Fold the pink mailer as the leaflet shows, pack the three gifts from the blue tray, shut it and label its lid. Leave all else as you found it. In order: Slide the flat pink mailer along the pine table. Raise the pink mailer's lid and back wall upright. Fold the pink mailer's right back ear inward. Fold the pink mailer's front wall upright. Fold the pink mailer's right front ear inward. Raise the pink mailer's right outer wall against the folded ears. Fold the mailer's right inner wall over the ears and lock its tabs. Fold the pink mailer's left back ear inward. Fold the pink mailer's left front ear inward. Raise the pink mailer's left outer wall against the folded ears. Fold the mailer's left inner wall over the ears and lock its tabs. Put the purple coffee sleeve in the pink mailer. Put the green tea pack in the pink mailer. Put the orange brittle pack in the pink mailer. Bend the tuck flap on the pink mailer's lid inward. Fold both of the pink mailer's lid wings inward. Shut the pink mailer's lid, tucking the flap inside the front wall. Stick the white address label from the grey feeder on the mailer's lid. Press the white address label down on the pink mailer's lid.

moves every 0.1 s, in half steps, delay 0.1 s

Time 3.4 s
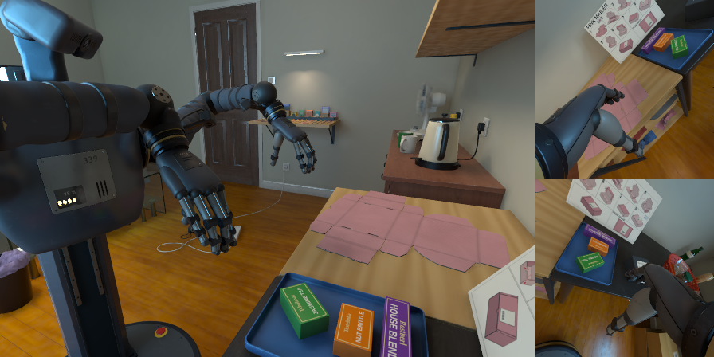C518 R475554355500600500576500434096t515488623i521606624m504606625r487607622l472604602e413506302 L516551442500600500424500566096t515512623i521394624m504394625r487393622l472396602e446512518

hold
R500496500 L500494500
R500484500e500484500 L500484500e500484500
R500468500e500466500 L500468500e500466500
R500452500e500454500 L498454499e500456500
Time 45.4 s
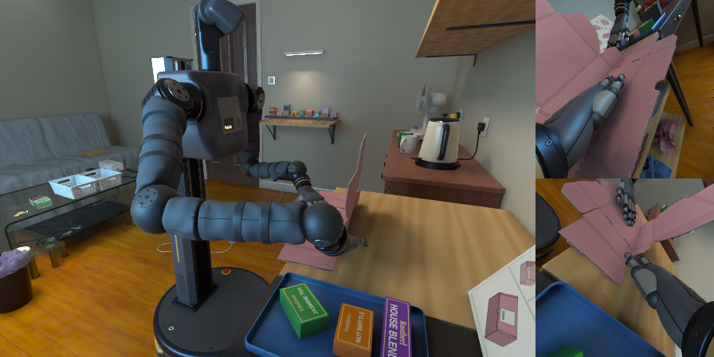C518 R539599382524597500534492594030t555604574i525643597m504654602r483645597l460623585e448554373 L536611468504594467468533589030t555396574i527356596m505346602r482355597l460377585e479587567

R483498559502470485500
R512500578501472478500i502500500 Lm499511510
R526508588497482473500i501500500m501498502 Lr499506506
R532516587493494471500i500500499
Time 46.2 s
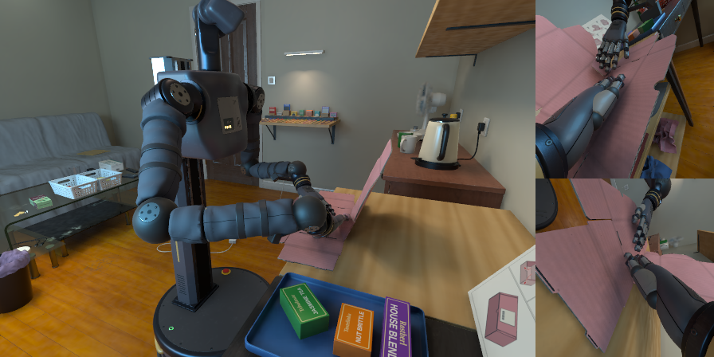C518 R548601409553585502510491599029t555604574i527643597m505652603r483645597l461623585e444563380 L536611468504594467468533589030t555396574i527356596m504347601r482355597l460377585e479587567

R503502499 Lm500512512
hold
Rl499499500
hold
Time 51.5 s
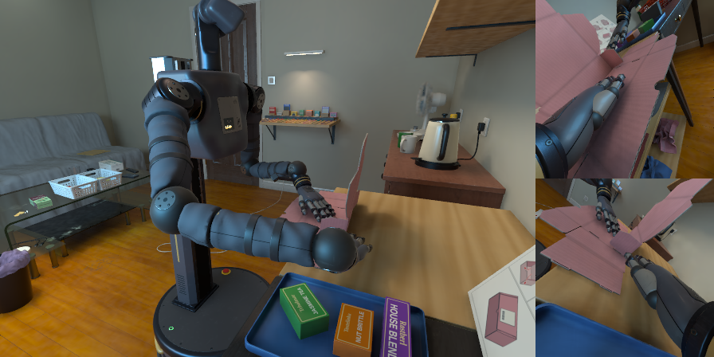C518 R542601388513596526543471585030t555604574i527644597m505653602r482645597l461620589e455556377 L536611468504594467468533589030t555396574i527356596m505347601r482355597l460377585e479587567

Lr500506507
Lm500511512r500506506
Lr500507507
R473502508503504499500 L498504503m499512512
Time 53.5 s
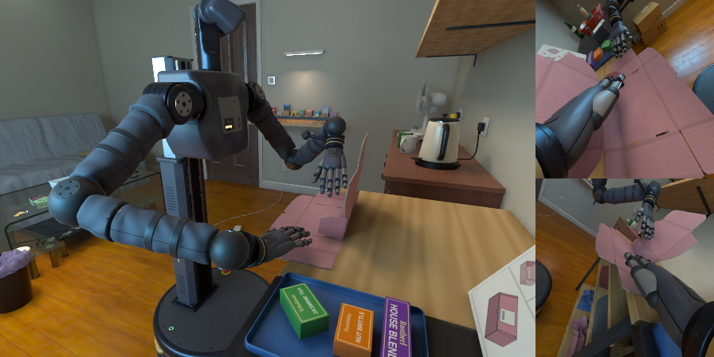C518 R507603398525591532556459572030t555604574i527644597m505653602r482645597l461621588e409550375 L551580471505600499527500596030t555396574i527356596m504347602r482355598l460377585e530574552

L498502499
hold
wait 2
Lt504501501i499502502
Lt519518511i498510510m500506506r501502502l500500501
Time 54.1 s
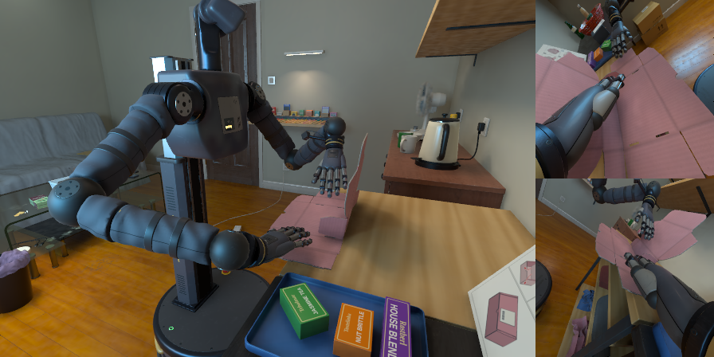C518 R507603398525591532556459572030t555604574i527644597m505653602r482645597l461621588e409550375 L551580471505600499527500596030t555396574i527356596m504347602r482355598l460377585e530575552

Rl500499501 Lt521547529i496521519m500519515r502509509l502503504
Rl499502497 Lt499575544i496529522m500533520r504519515l506509510
Lt457588539i496527517m500533514r504524516l508511511
Lt442571520m500526508r503526514l509512511
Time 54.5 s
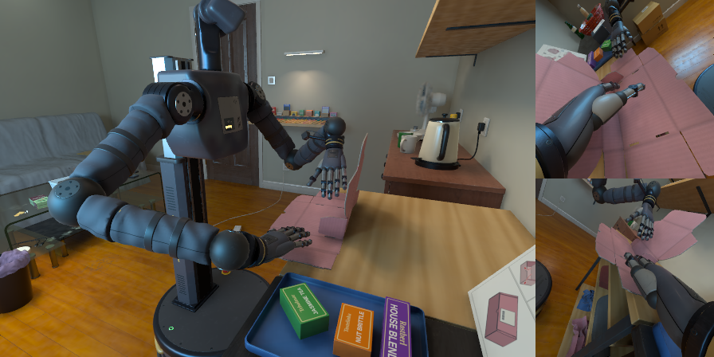C518 R507603398525591532556459572030t555604574i527644597m505653602r482645597l461620589e409550375 L551580471505600499527500596054t576440603i523376615m504367617r484365607l462381590e530575552

Lt460539504m500514503r502518508
Lt484518497i500503501r501511504l503504503
Lt491507498l501503502
R478504511503504499500l500502497 L501516489499504502500m500501500
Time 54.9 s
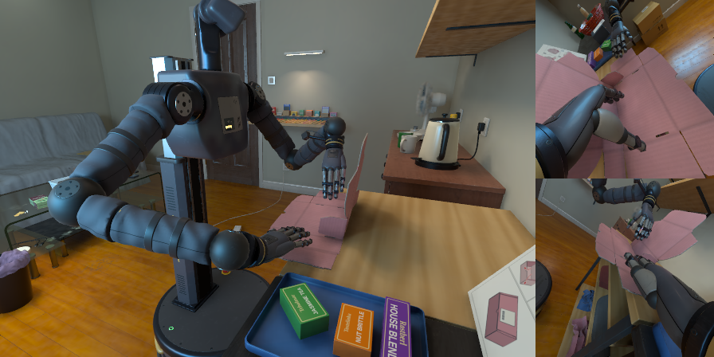C518 R507603398525591532556459572030t555604574i527644597m505653602r482645597l460621588e409550375 L551580471505600499527500596096t522509624i521394624m504393625r487392621l471393600e530575552

R442514530509512496500e439472511 L505544471499510506500
R416522544516518493500e413466525 L505566455500514509500l501501501
R407524551514520492500 L504564461499510506500
R408524561510518494500 L502552480l501501501
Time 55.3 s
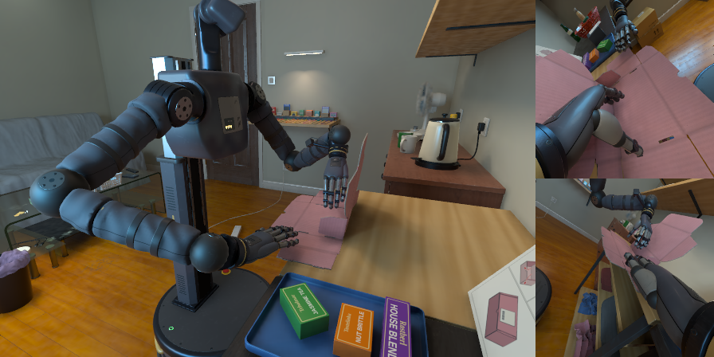C518 R497605403530589535560453565030t555604574i527644597m505653602r482645597l461620588e398545377 L552588465501600498532502595096t515512623i521394624m504393625r488393621l471394601e529576549

R410526571508518498500 L501540498
R420530586505520498500e418494580 L501530503500500500500
R435538596504520500500e428504588 L499524502
R467544592504516500500e461526574 L499520502
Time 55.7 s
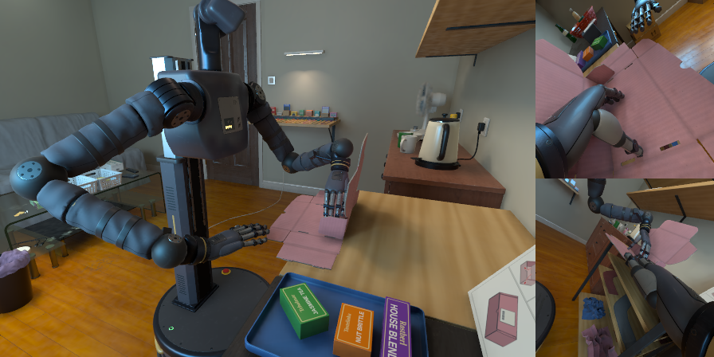C518 R479610418539585536567448553030t555604574i527644597m505653602r482645597l461620588e379543392 L552596462500600497534503594096t515512623i521394624m504393625r488393621l472395602e527577548

R502546579506512501500e489542553 L501520503
R522540574508508502500e508546534
R530532577508506502500e518546526 Lt501498501m500499501
R543518579e529544509
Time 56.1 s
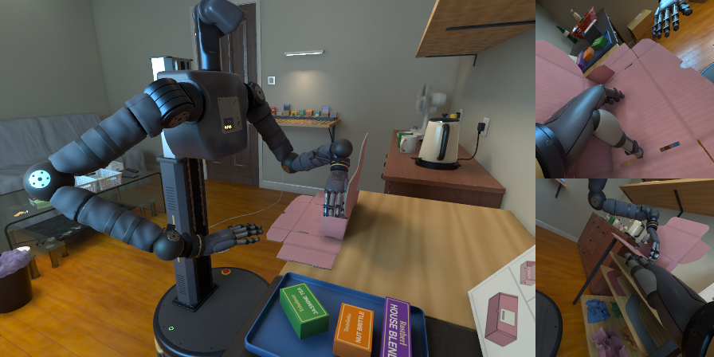C518 R476619436542584535572446544030t555604574i527644597m505653602r482645597l461620588e374550404 L552597462500600496534503594096t515514622i521394624m505394624r488393621l472395602e527577548

R556508580e543544489 Lm499499502
R564502575 Lt500498501
R565498568
R562496558e585532442 L501520503503500502500t500497501
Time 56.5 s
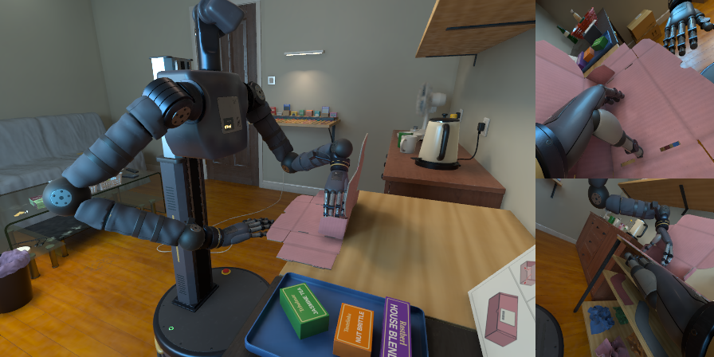C518 R486622453542583536573446542030t555604574i527644597m505653602r482645597l461621588e383560404 L552596462500600496534504594096t515513623i521394624m504394625r488393621l472395602e527577548

R555496549
R544500536503498502500
R532500525507494504500
R521478516505494503500e565488454 Lm499498500
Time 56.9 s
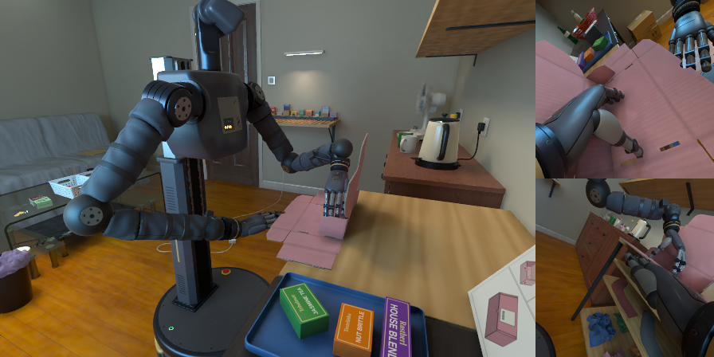C518 R498622464542583537573445542030t555604574i527644597m505653602r482645597l461621588e403565391 L552596462500600496534504594096t515513623i521394624m505394626r488393621l472395602e526577549

R511448504498496499500
R515432490486500492500
R524432481477504485500 Lt501497501
R539438476473504483500 Lm498498501
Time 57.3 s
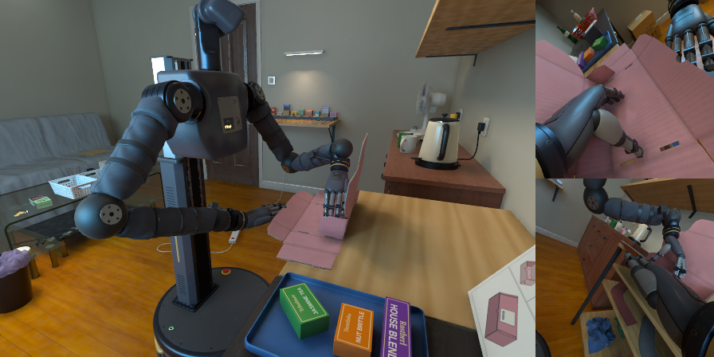C518 R501613466541584536571446545029t555604574i527644597m504652603r482642601l461621588e418559378 L552596462500600496534504594096t515513623i521394624m504394625r488393621l472395602e527577549

R555446471472504484500r500504495l499504494
R567458466473504492500r500505495l498506492 L500530504t501495502
R572474462474504501500r499505494l496507490
R562490463479502509500r498504495l495506491
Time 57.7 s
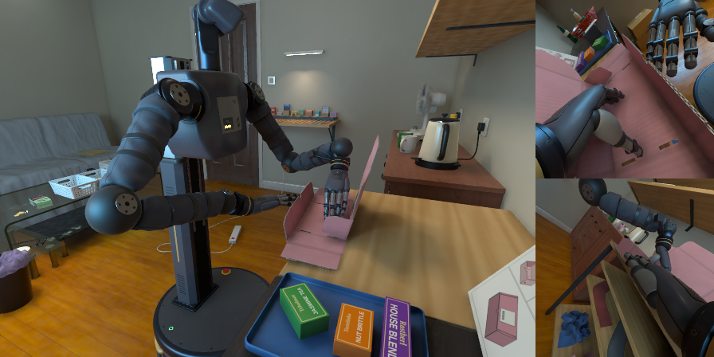C518 R510603459550585517568449553030t555604574i527644597m504653602r484643600l464619591e430553372 L552596462500600497534503594096t515511623i521394624m501393625r487393621l472396602e527577548

R549502470485500515500r498503496l495504493 Lt501498501m502500500
R540514477488500516500r498502498l496503494e573462484 Lm503500500
R534524480491500516500r498502498l496502495e590446486 Lt501499500
R527528485492502514500r498500500l498502495e590444491 Lm504501501
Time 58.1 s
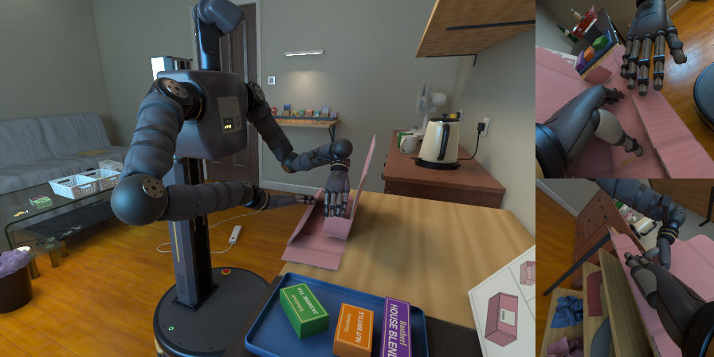C518 R520603453543590506572462559030t555604574i527644597m504653602r483648594l460623585e445546368 L552596462500600496534503594096t515511623i521394624m501392625r487393621l472395602e527577548

R521528487494502510500r498499502l499499499e570456498 Lm504501501
R518526489496502511500r497497504l499501496e546474500 Lm504502501
Rm498498503l500500497e530488503
Rm497497504r496494508l500502495 Lm503503501
